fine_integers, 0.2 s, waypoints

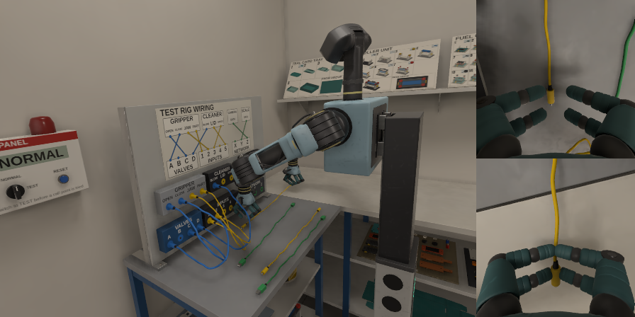R 499 -444 37, 0 0 -100, 98 -21 0, 0, tips 19 -6 108, 19 6 107, -19 11 108, -19 -11 107. L 499 58 38, -1 0 -100, -100 -7 1, 24, tips 19 20 109, 19 -20 109, -19 -20 109, -19 20 109. Base. Camera -185 959 602, 60 -76 -23, -79 -60 -8
49919,-44365,3726,-24381,-19799,-64,0,1856,-649,10813,1857,581,10736,-1857,1126,10751,-1857,-1121,10737,49898,5826,3820,22878,-21397,-132,2409,1856,2023,10918,1857,-2006,10907,-1857,-1983,10921,-1857,1976,10930,0,0,0

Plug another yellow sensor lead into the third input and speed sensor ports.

49922,-44383,3711,-24383,-19801,-52,0,1853,653,9689,1857,-1048,9048,-1857,-683,9034,-1857,718,9005,50743,5486,39,23420,-20978,-12,2403,1856,1946,10842,1857,-2002,10944,-1857,-2026,10961,-1857,1968,10966,2,0,-4
